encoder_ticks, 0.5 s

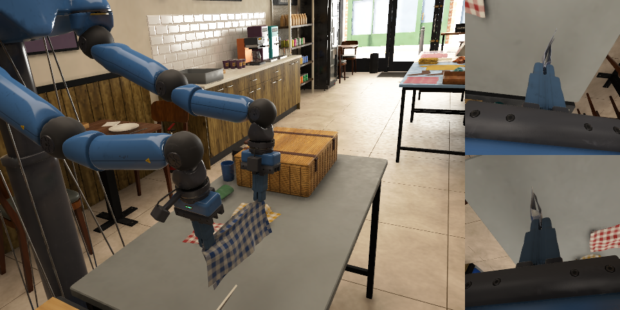R joints -5 53 43 9 -94 -80, 713 -126 1012, 1 16 -99, -100 7 0, 3. L joints -6 62 24 10 -85 -87, 729 108 1012, 0 -17 -99, 100 -4 0, 3. Torso joints 764. Base. Camera 1124 -663 1451, -49 80 -34, 87 49 -7
1991,2651,2534,2149,976,1137,3,1978,2757,2318,2157,1078,1062,3,764,0,0,2048

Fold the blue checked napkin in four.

1991,2638,2564,2149,962,1139,1,1977,2728,2382,2156,1047,1068,0,764,-1,0,2048
